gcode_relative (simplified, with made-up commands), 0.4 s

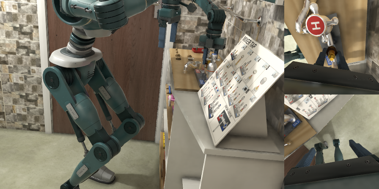R 398 -125 968, 0 0 -100, 0 -100 0, 110. L 511 164 838, 1 0 -100, 100 -10 1, 33. Base. Camera 751 -1166 1204, -36 85 -38, 91 41 7

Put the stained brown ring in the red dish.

T2 G91 G1 X-11.0 Y20.7 Z73.7 A0.3 B0.2 C1.8 S21.6
